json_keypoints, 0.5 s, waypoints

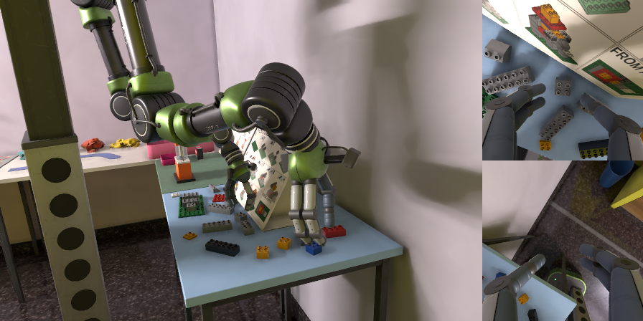R 248 -652 232, 7 -19 -98, -90 -43 2, 52, tips 0 -35 145, 12 34 146, -12 34 146. L 391 -110 60, -1 2 -100, 22 -98 -2, 52, tips 0 35 145, 12 -34 146, -12 -34 147. Base. Camera -111 -1032 492, 47 84 -26, 86 -50 -6
{"right": {"points": [239.4, -629.4, 350.0, 280.7, -636.8, 231.9, 215.7, -667.6, 233.0], "thumb": [0.0, -35.2, 145.3], "index": [11.5, 33.7, 146.5], "middle": [-11.5, 33.8, 146.4]}, "left": {"points": [392.6, -112.9, 180.3, 399.2, -145.1, 59.5, 383.6, -75.4, 61.2], "thumb": [0.0, 35.0, 145.2], "index": [11.5, -33.6, 146.5], "middle": [-11.5, -33.7, 146.7]}, "base": [0.0, 0.0, 0.000]}

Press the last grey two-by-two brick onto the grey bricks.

{"right": {"points": [239.1, -629.6, 349.9, 280.7, -636.9, 231.9, 215.4, -667.9, 233.0], "thumb": [0.0, -35.2, 145.1], "index": [11.5, 34.4, 146.5], "middle": [-11.5, 34.4, 146.4]}, "left": {"points": [391.2, -111.8, 148.6, 397.1, -138.9, 28.1, 384.6, -80.6, 29.1], "thumb": [0.0, 28.4, 145.2], "index": [11.5, -26.7, 146.5], "middle": [-11.5, -26.9, 146.8]}}
